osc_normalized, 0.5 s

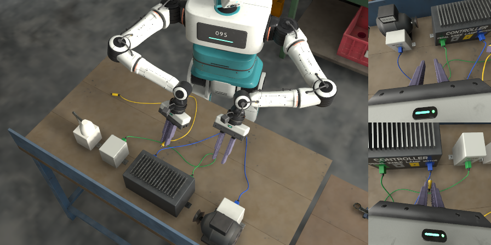R 505 -132 87, 37 -20 -91, -47 -88 0, 11. L 541 108 122, 54 -15 -83, -27 -96 0, 30. Base. Camera 1412 267 1607, -55 -19 -82, -30 95 -2

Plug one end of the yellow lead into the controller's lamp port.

[0.236, 0.192, -0.171, -0.007, -0.001, 0.300, 1.00, 0.000, 0.000, 0.000, 0.000, 0.000, 0.000, 0.54, 0.000, 0.000, 0.000]
